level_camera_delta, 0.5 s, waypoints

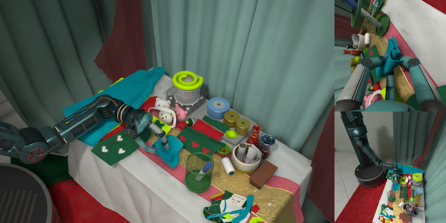R -4 858 719, 71 57 -41, -50 82 29, 6, tips 0 -11 153, 10 6 152, -10 6 153. Camera 891, 1 69 72, 100 -1 0

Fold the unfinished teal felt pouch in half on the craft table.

R479508505502500504494t500507497i499500500m501500500
